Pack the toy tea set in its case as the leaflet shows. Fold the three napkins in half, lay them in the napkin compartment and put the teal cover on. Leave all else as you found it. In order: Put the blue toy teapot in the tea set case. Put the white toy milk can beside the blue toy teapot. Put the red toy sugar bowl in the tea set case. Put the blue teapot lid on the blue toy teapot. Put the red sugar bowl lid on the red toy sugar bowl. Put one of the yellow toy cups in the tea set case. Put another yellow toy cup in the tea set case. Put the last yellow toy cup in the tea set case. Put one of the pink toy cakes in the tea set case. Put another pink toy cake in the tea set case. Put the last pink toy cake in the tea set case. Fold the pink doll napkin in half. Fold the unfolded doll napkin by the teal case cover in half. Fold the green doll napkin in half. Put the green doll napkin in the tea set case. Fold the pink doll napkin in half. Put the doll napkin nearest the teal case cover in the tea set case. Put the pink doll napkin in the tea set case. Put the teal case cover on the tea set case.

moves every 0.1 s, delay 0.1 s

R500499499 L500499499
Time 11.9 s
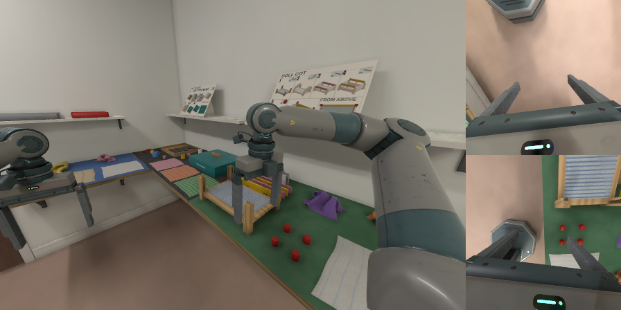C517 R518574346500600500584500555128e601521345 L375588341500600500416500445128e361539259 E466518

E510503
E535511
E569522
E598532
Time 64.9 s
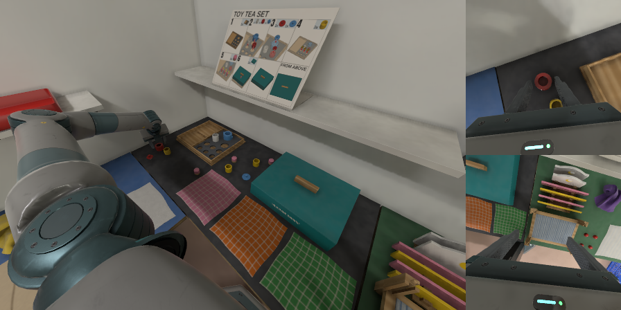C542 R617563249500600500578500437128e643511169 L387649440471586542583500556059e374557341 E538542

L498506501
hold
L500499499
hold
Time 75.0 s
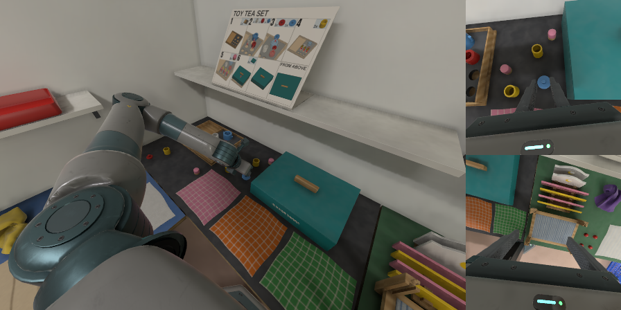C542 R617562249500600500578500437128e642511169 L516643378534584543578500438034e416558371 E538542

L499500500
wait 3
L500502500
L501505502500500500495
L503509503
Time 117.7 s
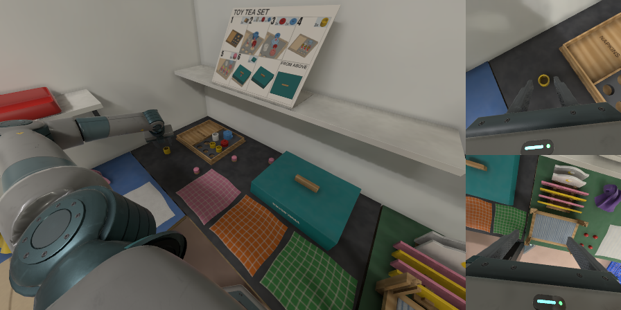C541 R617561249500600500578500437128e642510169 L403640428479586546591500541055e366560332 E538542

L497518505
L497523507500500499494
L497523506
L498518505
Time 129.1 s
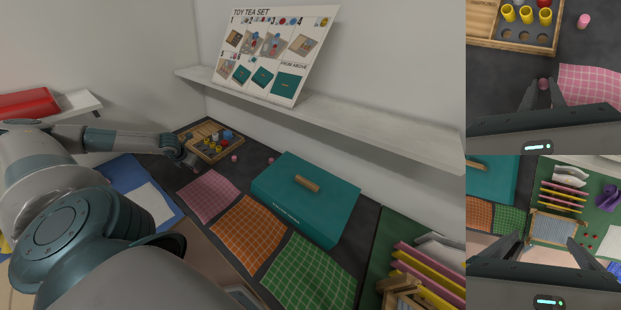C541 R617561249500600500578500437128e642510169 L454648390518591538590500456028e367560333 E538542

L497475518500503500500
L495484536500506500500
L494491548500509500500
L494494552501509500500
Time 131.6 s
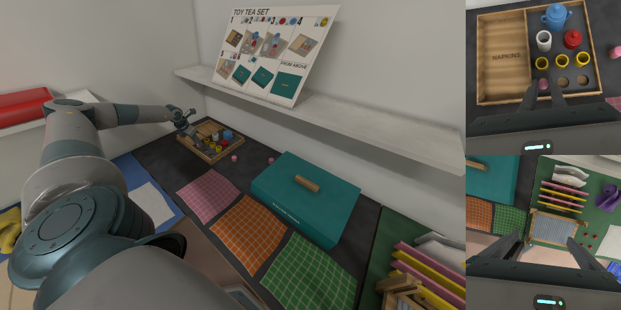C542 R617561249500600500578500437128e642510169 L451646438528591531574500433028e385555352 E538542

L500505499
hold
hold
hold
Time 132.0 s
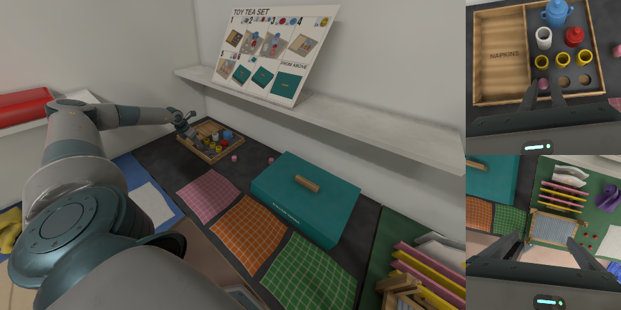C542 R617561249500600500578500437128e642510169 L451648438528591531574500433028e385556353 E538542

L501498498501500500510
L501498498501500500507
hold
hold
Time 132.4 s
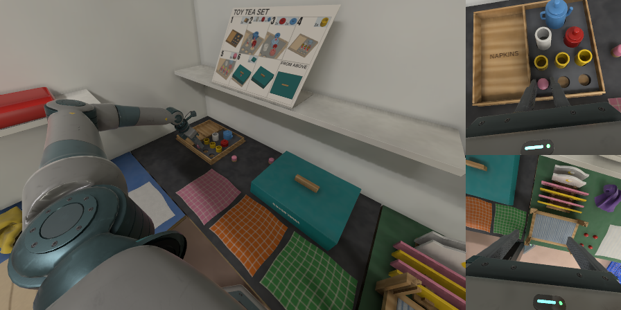C542 R617561249500600500578500437128e642510169 L451648438528590532574500433035e385556353 E538542

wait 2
L498494498
L496487496
L495479494499500500500
L498475491499501500500
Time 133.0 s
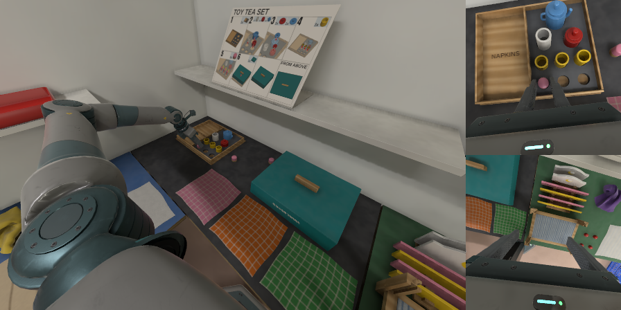C542 R617561249500600500578500437128e642510169 L450646437528590532574500433035e384556352 E538542

L513481484499502500500
L530489478500504500503
L542495474501505499500
L546496474501505499500e508496509
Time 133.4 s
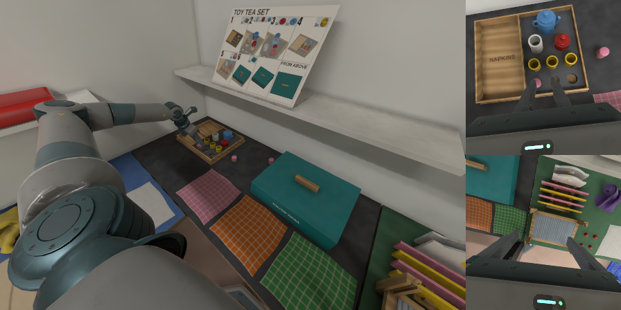C541 R617561249500600500578500437128e642510169 L456640432529591530572500431038e382555350 E538542

L546496473501505499500e511495510
Re500499501 L546496473501505499500e513494511
L545497472501505498500e513497511
L545497473501505498503e515498512
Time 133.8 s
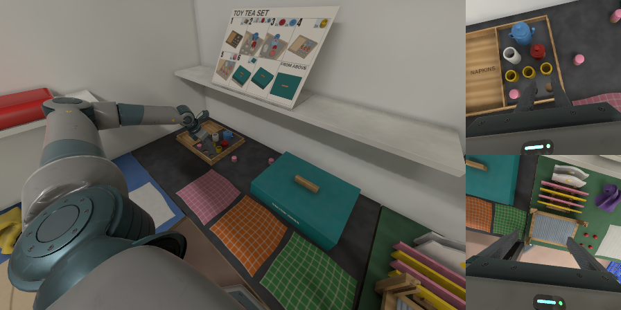C542 R617562249500600500578500437128e642510169 L473640422532590530568500427038e385554353 E538542

L546497474501505498500e518496514
L547497476501505499500
L549498482501505499500
L550501488501505499500
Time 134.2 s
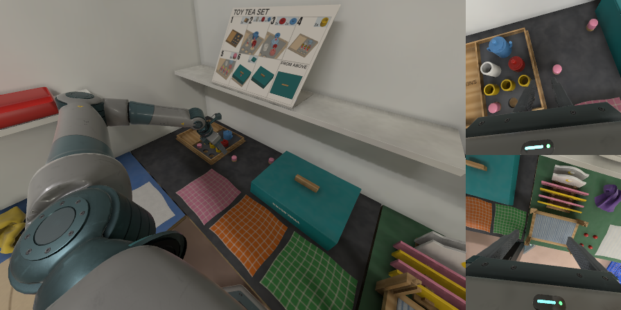C542 R617561249500600500578500437128e642510169 L489639413536589529563500423041e391552357 E538542

L551502493501505499500
L552503494500505499500e541496524
L552502494500505499500e544495523
L552502494500505499500e544495521
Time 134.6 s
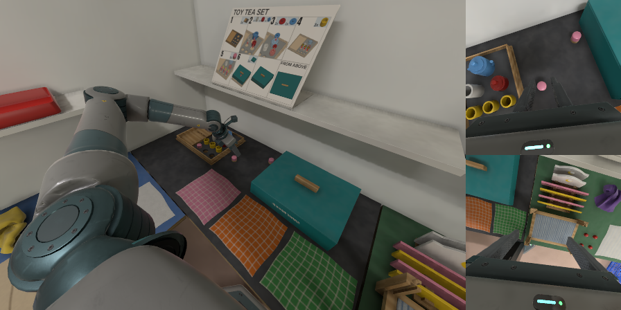C542 R617562249500600500578500437128e642510169 L508640410538588527558500419041e404552366 E538542

L551502494501504499500
L552501494501504499500
L552501494501505499500
L551502494501505499500
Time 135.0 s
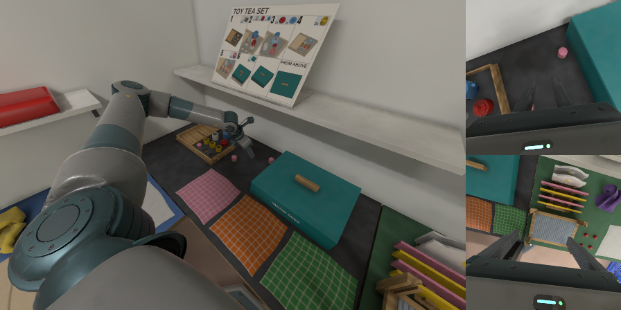C542 R617561248500600500578500437128e642510169 L527640408540588526554500416041e420550372 E538542

L551502494501505499500e548501512
L550502494501504499500e547501510
L542501495501503499500e540502507
L532501496501503499500e529502504
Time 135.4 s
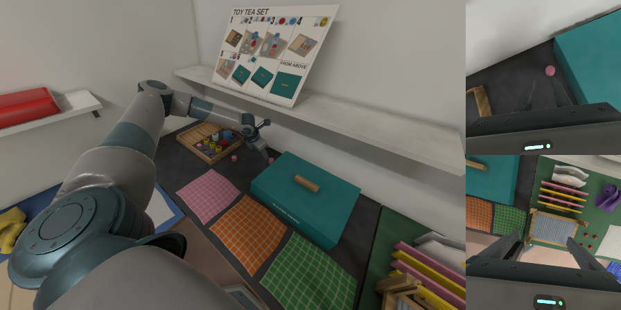C542 R617562248500600500578500437128e642510169 L545642406542587524549500413041e437551377 E538542

L518500497
hold
L501498499500500499500
hold
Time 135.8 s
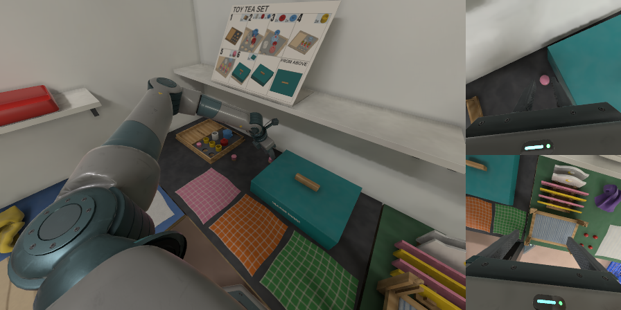C542 R617560248500600500578500437128e641509169 L551640405543587524547501412041e444549377 E538542

hold
hold
hold
L499499500
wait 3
L501504500
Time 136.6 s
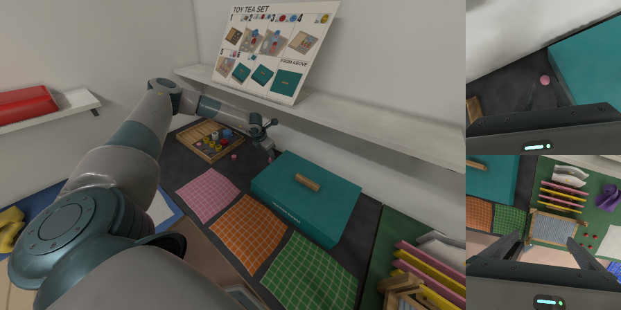C542 R617560248500600500578500437128e641509169 L551641405544587523547500412041e444549378 E538542

L503508500
L506515501
L508518502
L508517502
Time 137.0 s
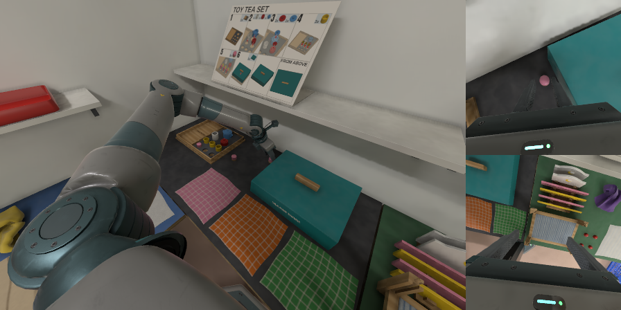C542 R617560248500600500578500437128e641509169 L553644406544587523547500412041e446551378 E538542

L506513500
L503507500
hold
hold
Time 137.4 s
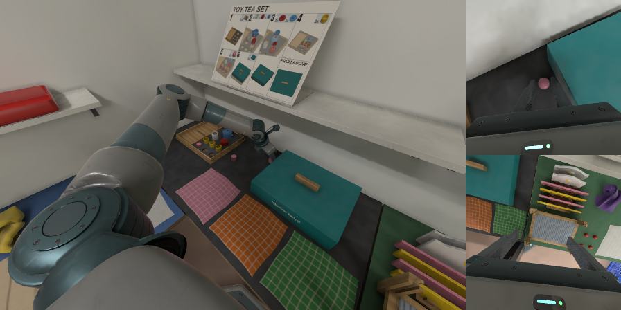C542 R617560248500600500578500437128e641509169 L555649406544587523547500412041e449555378 E538542

hold
L500499499500500500493
hold
hold
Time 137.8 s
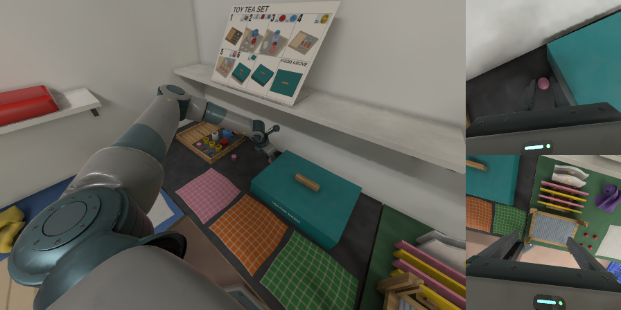C542 R617560248500600500578500437128e641509169 L555649406544587523547500412034e449555378 E538542

hold
L499499500500500500495
hold
hold
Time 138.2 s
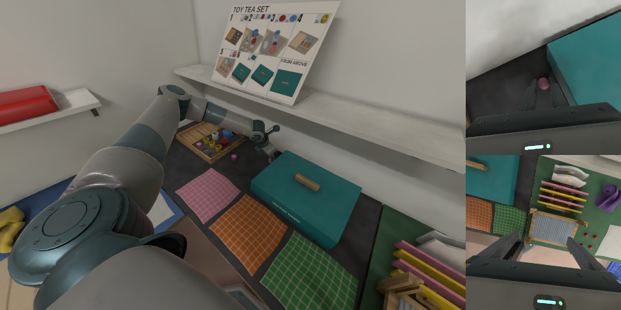C542 R617560248500600500578500437128e641509169 L555649406544587523547500412029e449555378 E538542

L499499499
L499499499500500500495
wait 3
L499492499
L498485499
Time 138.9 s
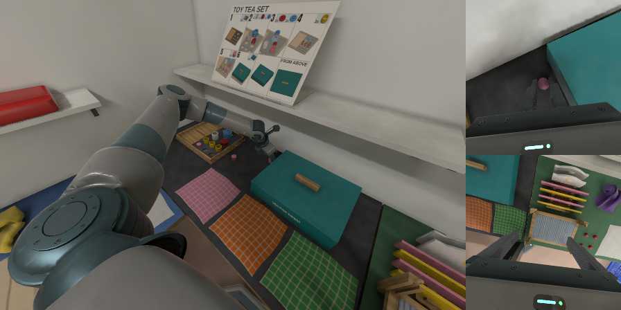C542 R617560248500600500578500437128e641509169 L555649406544587523547500412028e449555378 E538542

L489479499500499499500
Re500499502 L478479499500498499500e478487498
L463481499500496499500
L454485498500495500500
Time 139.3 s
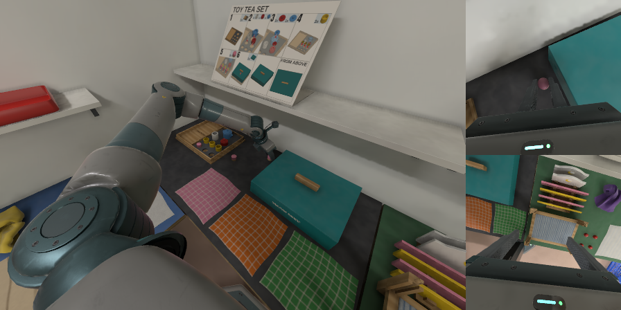C542 R617560248500600500578500437128e641509169 L552644406544587524548500412028e444552378 E538542

L449488498500495500500
L448489498500495500500
L448489498500495500500
L448490499500495500500e453497484
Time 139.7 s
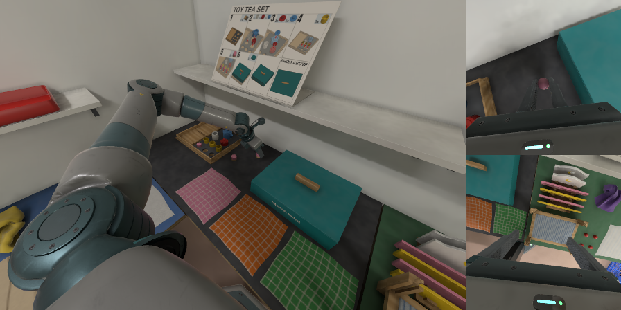C542 R617560248500600500578500437128e641509169 L535639406543586527553500415028e428550375 E538542

L447494501500495500500e456498483
L446497504500495500500
L446498505499495501500
L446499506499495501500
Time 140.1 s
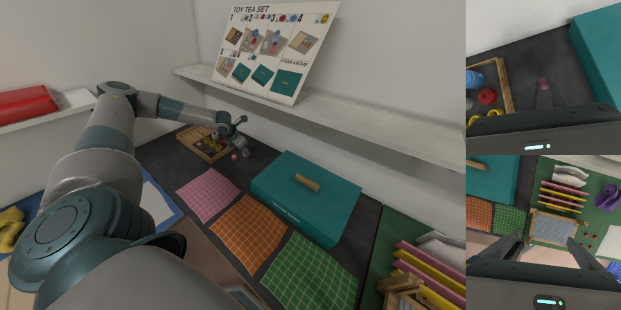C542 R617560249500600500578500437128e642509169 L516637407541586530559500419028e410550368 E538542

L447499506500495500500
L448499506500494500500
L448499506500494500500
L448499508500495500500
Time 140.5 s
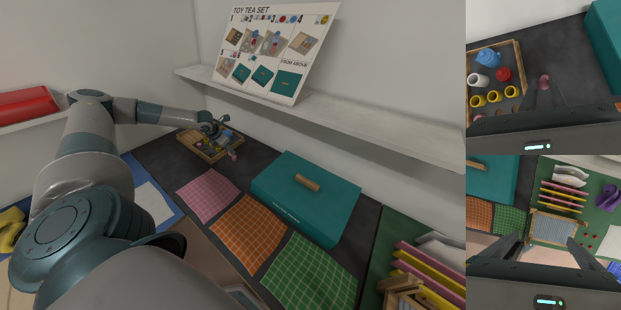C542 R617560249500600500578500437128e642510169 L497637410539586532564500423028e394552360 E538542

L450500516500495500500
L453501523500496500500
L456501529500496501500
L457502530501496501500
